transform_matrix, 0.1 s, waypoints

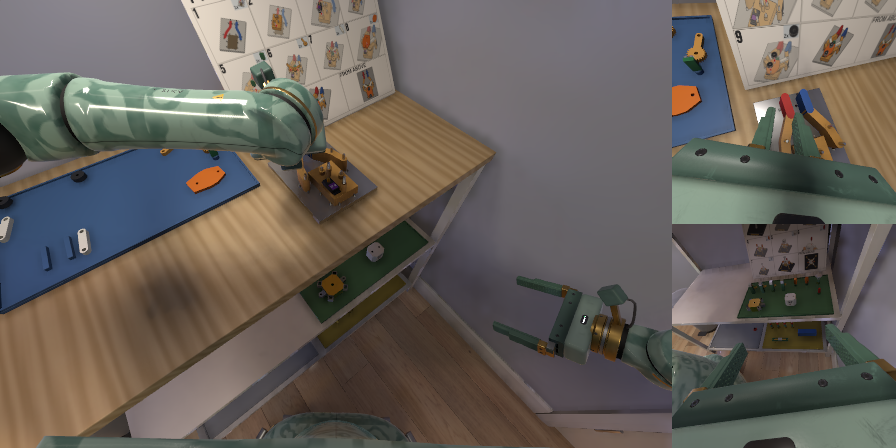R 381 -344 697, 55 65 -52, 77 -64 2, 110. L 603 93 893, 68 13 -73, 19 -98 0, 25. Base. Camera 194 1 1235, 57 1 -82, 2 -100 0
right matrix: 0.321 0.771 0.549 0.381 0.412 -0.636 0.652 -0.344 0.852 0.017 -0.523 0.697; gripper: 0.110
left matrix: 0.712 0.190 0.676 0.603 0.139 -0.982 0.130 0.093 0.689 0.001 -0.725 0.893; gripper: 0.025
base: 0.000 0.000 0.000

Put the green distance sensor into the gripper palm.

right matrix: 0.320 0.771 0.551 0.381 0.412 -0.637 0.651 -0.344 0.853 0.018 -0.522 0.697
left matrix: 0.630 0.451 0.632 0.621 0.319 -0.893 0.319 0.183 0.708 0.001 -0.706 0.913
